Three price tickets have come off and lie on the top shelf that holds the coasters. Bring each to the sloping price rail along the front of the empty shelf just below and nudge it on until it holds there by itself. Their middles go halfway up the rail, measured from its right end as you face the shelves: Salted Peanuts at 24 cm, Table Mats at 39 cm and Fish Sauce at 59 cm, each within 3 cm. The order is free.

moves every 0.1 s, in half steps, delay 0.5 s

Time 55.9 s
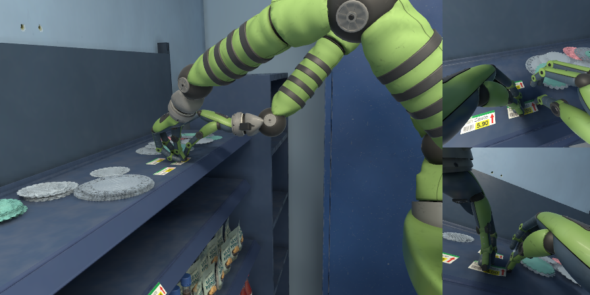C510 R468543507423563504441426531027t514519647i523561644m506561644e597463505 L468547493516588544595498469000t515466646i523455643m506457642e550472396

R499498488477498510500
R498500491471498512500
R497504492467500513500
R500500503t495499500
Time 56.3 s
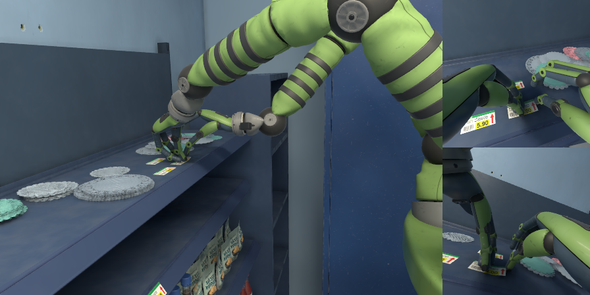C510 R469542507423563503441426532025t515520647i523561644m506561644e597463506 L468547493516588544595498469000t515466646i523455643m506457642e550472396

R505496504483500508500t491499500 L503504498
Rt491500500
R503498500497500502500t495500500
R503498500
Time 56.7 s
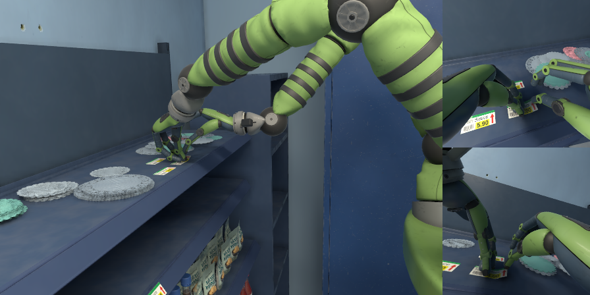C510 R468542505420560495443428540024t525522647i523561644m506561644e596464508 L467547493516588544595498469000t515466646i523455643m506457642e550472396

hold
R503498500502500499500
R508496507514500495500 L503504500
R511494511530500490500
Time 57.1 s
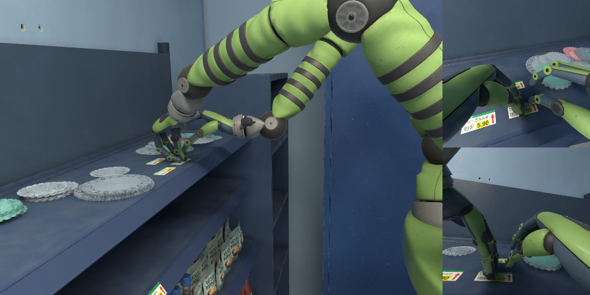C510 R468541505418556490446430546024t516521647i523561644m506561644e596464510 L467547493516588544595498469000t515466646i523455643m506457642e550472396

R513496513542500485500
R511502511545500483500
R505508504547500482500
R501510494547500482500
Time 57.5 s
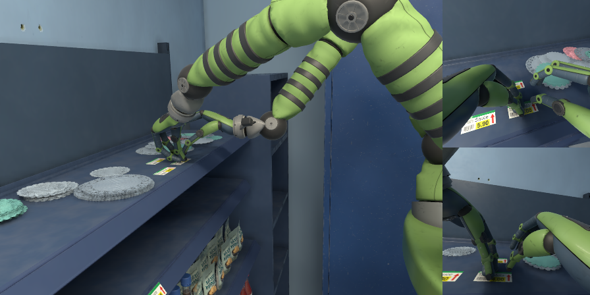C510 R468541505418557491446429546024t515521647i523561644m506561644e596464510 L467547493516588544595498469000t515466646i523455643m506457642e550472396

R497512487542500485500
R497510482534500489500
R494508479522500493500
R493506475
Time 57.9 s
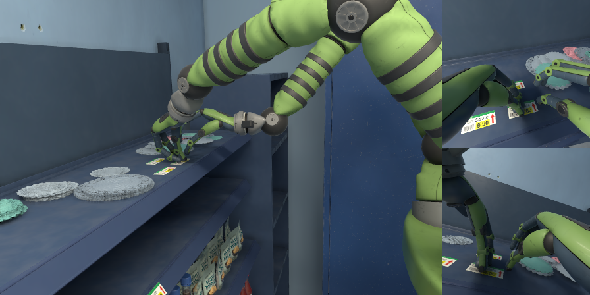C510 R470542508423564505440426529024t515521647i523561644m506561644e598463507 L467547493516588544595498469000t515466646i523455643m506458642e550472396

R490504470e489508466
R490504470t501497500
hold
R497502482t503496500
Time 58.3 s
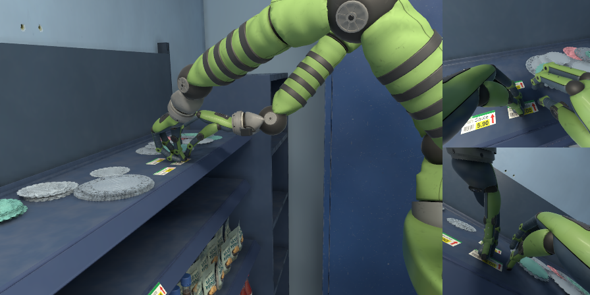C510 R469544507428567518435426514023t514523647i523561644m506561644e598463500 L467547493516588544595498469000t515466646i523455643m506457642e550472396

Rt506496500
R499504488496500501500t508496500
R502504493484500505500t509496500
R504504499470500510500t510496500 L504504499
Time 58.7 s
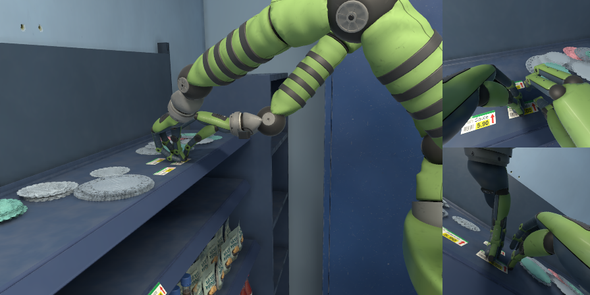C510 R468544504428567520434426513023t510523646i523561644m506561644e597464496 L467547493516588544595498469000t515466646i523455643m506458642e550472396

R505504504457498516500t511496500
R506504505452498517500t512495500
R503502500463498514500t512494500
R498498494t512494500
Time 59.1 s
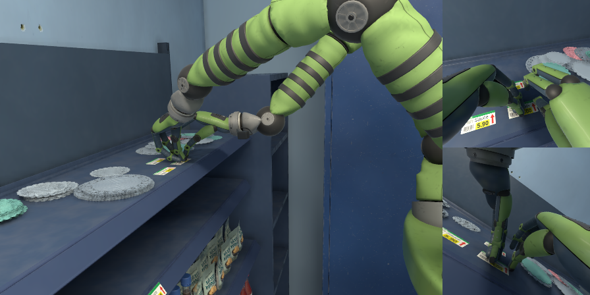C510 R468544504428567519435426514023t510522646i523561644m506561644e597464496 L467547493516588544595498469000t515466646i523455643m506458642e550472396

R496496488t512494500
R496494485t512494500
R495492484t512495500
R497492482t512496500
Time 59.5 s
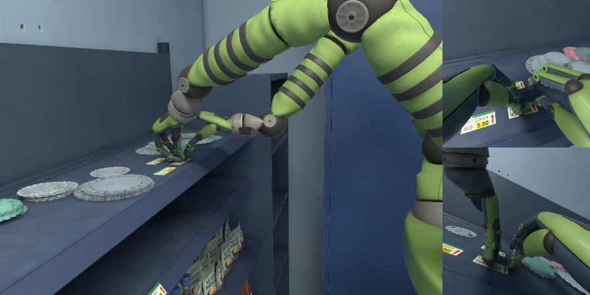C510 R469544506423564506440426529023t512523646i523561644m506561644e596464503 L467547493516589544595498469000t515466646i523455643m506458642e550472396

Rt513497500
Rt513498500
Rt513499500
Rt513500500
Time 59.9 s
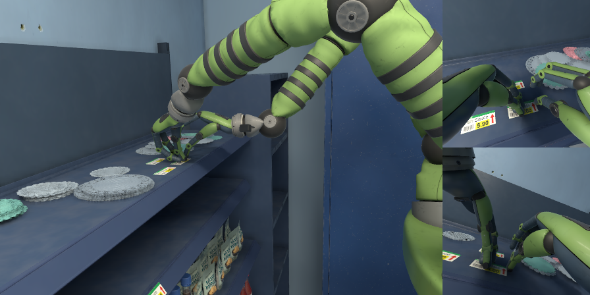C510 R468543506423563504441426531026t513520646i523561644m506561644e596464505 L467547493516589544595498469000t515466646i523455643m506458642e550472396

hold
Rt513501500
Rt514501500
hold
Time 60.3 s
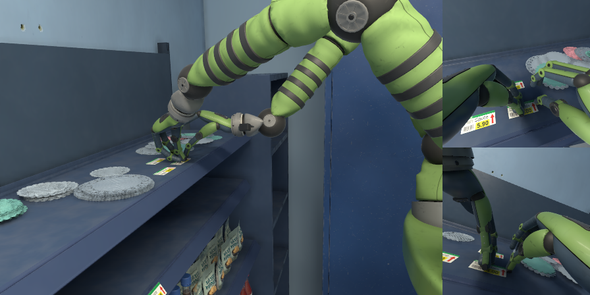C510 R468543507423563504441426531027t514518646i523561644m506561644e597464505 L467547493516589544595498469000t515466646i523455643m506458642e550472396

hold
R497496480t513501500
hold
R497494480
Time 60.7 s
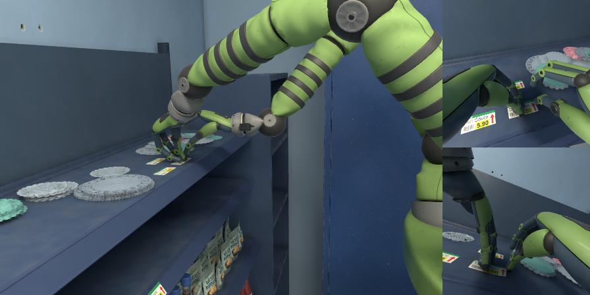C510 R468543507423563504441426531026t514520646i523561644m506561644e597464505 L467547493516589544595498469000t515466646i523455643m506458642e550472396

hold
hold
hold
hold
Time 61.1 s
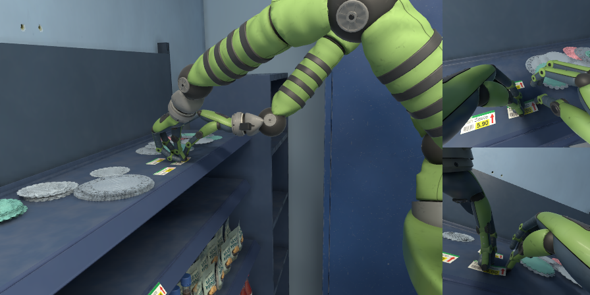C510 R468542507423563504440426531025t515521647i523561644m506561644e597463505 L468547493516589544595498469000t515466646i523455643m506458642e550472396

Rt510497500
Rt509496500
R494506482494500502500t508495500
R497506482t507494500
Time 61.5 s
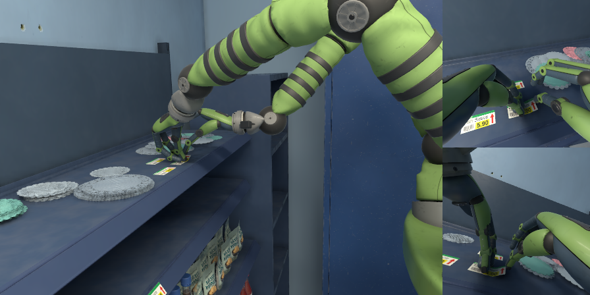C510 R469541506423563503441426531022t517523647i523561644m506561644e598463505 L468547493516589544595498469000t515466646i523455643m506457642e550472396

R497506482
Rt506493500
Rt497497500
Rt492501500
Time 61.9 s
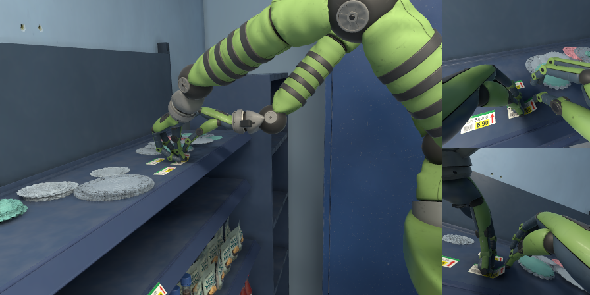C510 R469541506423563503441426532021t518524647i523561644m506561644e598463505 L468547493516588544595498469000t515466646i523455643m506457642e549472396

R504496499t492503500 L503504498
R503496500498500501500t495502500
hold
R503498500
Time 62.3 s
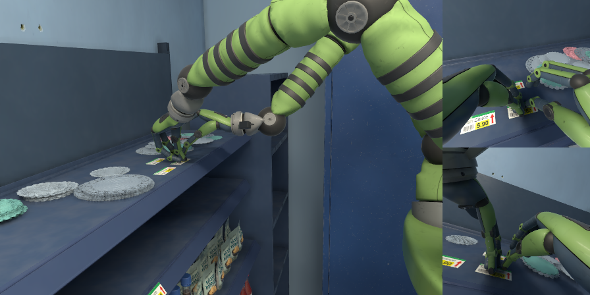C510 R468542503422563501441426533027t524518647i523561644m506561644e597463504 L467547493516588544595498469000t515466646i523455643m506458642e550472396

R504498502501500502500
R506498508509500498500
R509498515519500493500
R511502517531500488500
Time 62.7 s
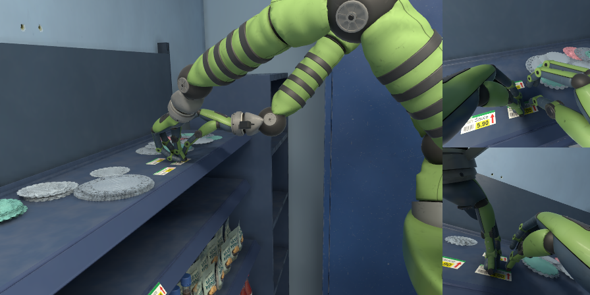C510 R468542504422563501441426534025t515521647i523561644m506561644e597463505 L467547493516588544595498469000t515466646i523455643m506458642e550472396

R509506515539500485500 L504504499
R505512506537500486500
R501514494531500488500
R498512484521500491500
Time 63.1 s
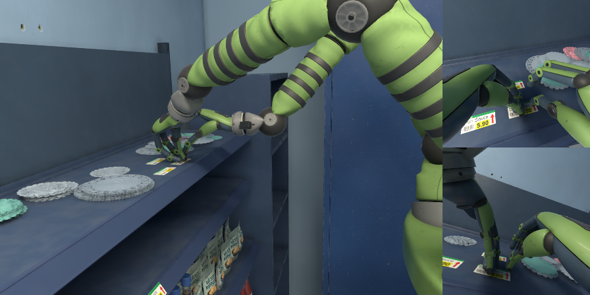C510 R468542505423563503441426531025t515521647i523561644m506561644e598463505 L467547493516588544595498469000t515466646i523455643m506458642e550472396

R494506476512500496500
R492506473
R491504472
R494504476
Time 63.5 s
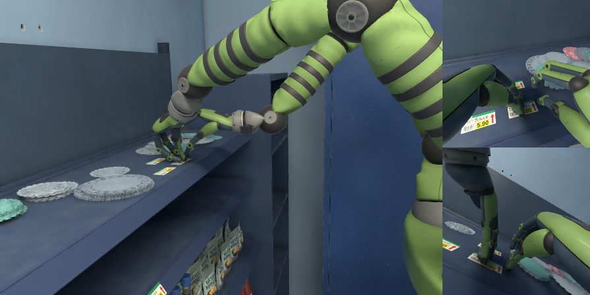C510 R469543507427567516435426517025t515521647i523561644m506561644e598463501 L468547493516588544595498469000t515466646i523455643m506457642e550472396

Rt503496500
Rt505496500 L503504500
R500504490496500501500t507496500
R502502496484500505500t508495500
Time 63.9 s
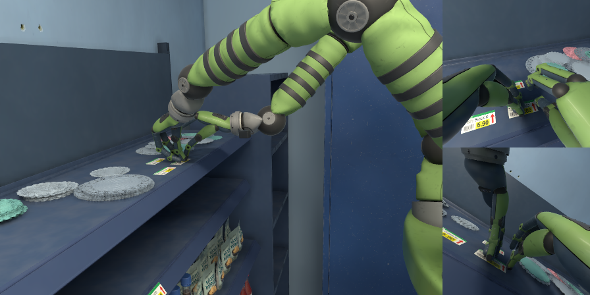C510 R468544504428567520434426513022t513524647i523561644m506561644e597463497 L468547493516588544595498469000t515466646i523455643m506457642e550472396

R506504501469500512500t509495500
R506504505457498516500t510495500
R506504505453498518500t510495500
R503502500463498514500t511494500
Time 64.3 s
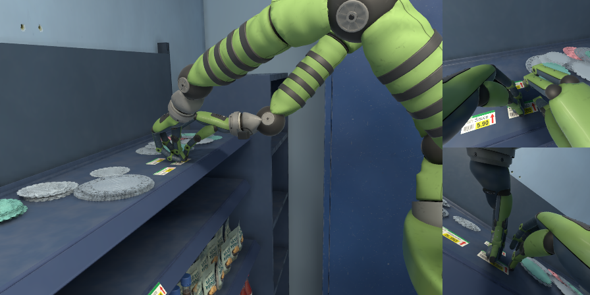C510 R468544503429567520434426512023t510523646i523561644m506561644e597464496 L467547493516588544595498469000t515466646i523455643m506458642e550472396

R499498496t511494500
R497494490t511494500
R497492487t511494500
R496492485
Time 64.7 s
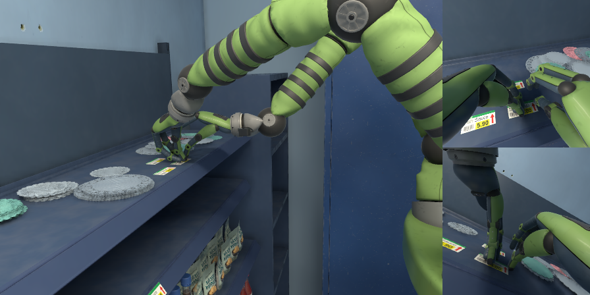C510 R468544505424565509439425525023t512523646i523561644m506561644e597464502 L467547493516588544595498469000t515466646i523455643m506458642e550472396

R498490484t512496500
hold
hold
Rt512498500
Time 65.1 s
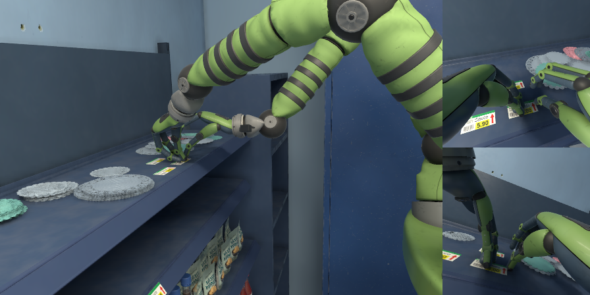C510 R468543506423563503441426532025t513520646i523561644m506561644e596464505 L467547493516589544595498469000t515466646i523455643m506458642e550472396

Rt512499500
hold
Rt512499500
Rt512499500
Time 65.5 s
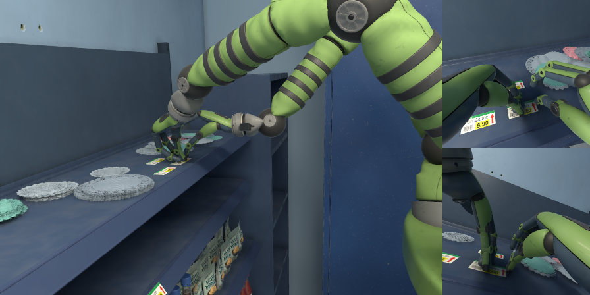C510 R468543506422563503441426531027t514519646i523561644m506561644e597464506 L467547493516589544595498469000t515466646i523455643m506458642e550472396

Rt512499500
hold
R500500487
R503500490 L503500498
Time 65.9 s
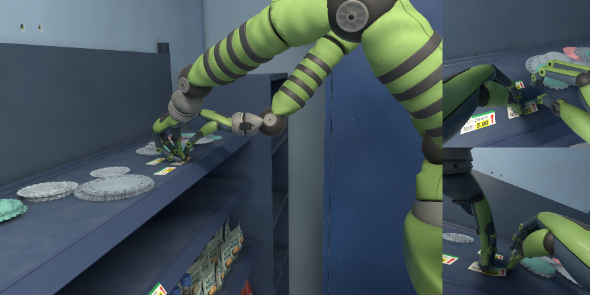C510 R468542506422563503441426531026t514520647i523561644m506561644e597463506 L468547493516589544595498469000t515466646i523455643m506458642e550472396

R502502493 L503496498
R502502493 L503490498
R501504492 L502484496
R503504490t507497500 L501478494
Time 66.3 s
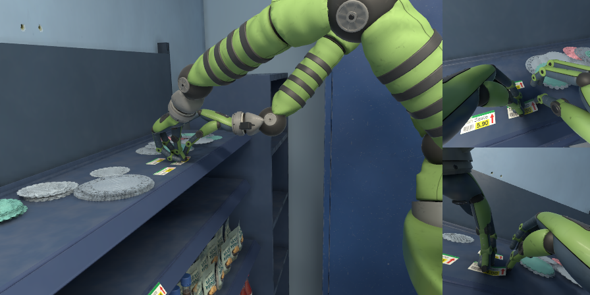C510 R469542507423563503441426532024t515521647i523561644m506561644e597463506 L468547493516589544595498469000t515466646i523455643m506458642e550472396

R503504498t501498500 L500476493
R507500509500500500500t492501500 L500478493
R510498513510500497500t491501500 L500480493
R510496513521500491500t493501500 L501484494
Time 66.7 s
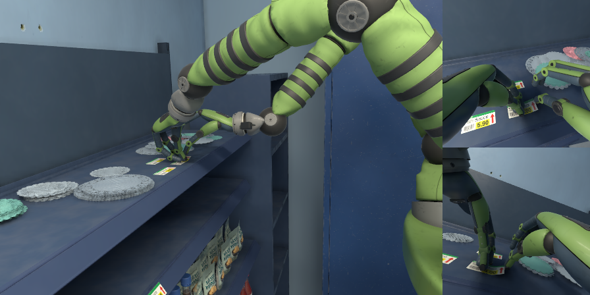C510 R469542507422563503441426532024t522521647i523561644m506561644e597463506 L468546493516588544595498469000t515466646i523455643m506457643e550472396

R508496507521500491500 L500488493
L501492494
hold
hold
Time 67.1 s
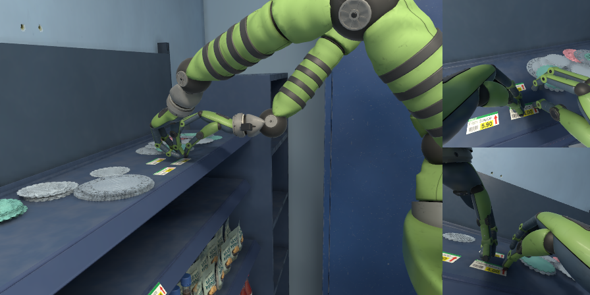C510 R469543507423563503441426531025t518520647i523561644m506561644e597463507 L467543492516588544595498469000t515466646i523455643m506457643e551471395

R503498500
hold
R502498499503500500500
R501500494512500496500 L503498500
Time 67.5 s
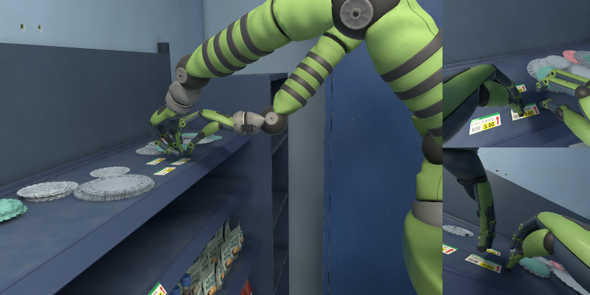C510 R470543508425566509438426525025t515521647i523561644m506561644e598463505 L467542491517588544595498469000t515466646i523455643m506457643e551471394

R498504491522500493500
R499506488
R499506488515500496500
R497506487
R495506484t500499500
R494506479
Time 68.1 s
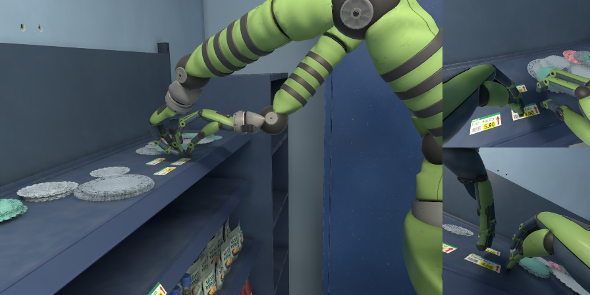C510 R470543508426566511437425522025t515521647i523561644m506561644e598463504 L467541491516588544595498469000t515466646i523455643m506457643e551471394

R493504478
R495504481t501496499
R499504488496500501500 Li500502499
R503504498484500505500t503495500
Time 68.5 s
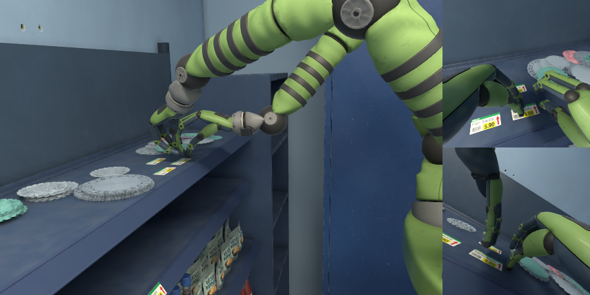C510 R469544507427567516435425516023t515523647i523561644m506561644e598463501 L467541491516588544595498469000t515466646i523455643m506457643e551471395

R505504504469500512500t504494500
R507506509457500516500t504493500 Li499503499
R509508511451500518500t505493500e488508540
R510508513449498519500e485510539
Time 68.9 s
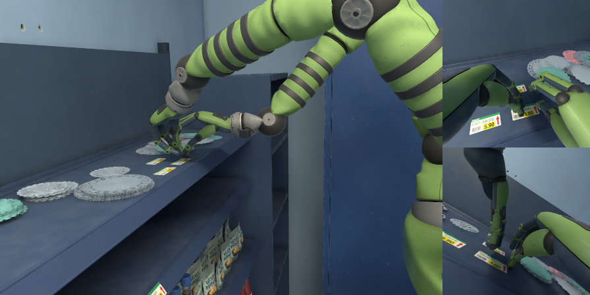C510 R468544504427567516435425516021t513524646i523561644m506561644e597464499 L467541491516588544595498469000t515466646i523455643m506457643e551471395

R509508511451498518500t505492500e484512538
R506508511463500514500t503492499
Rt501491499
hold
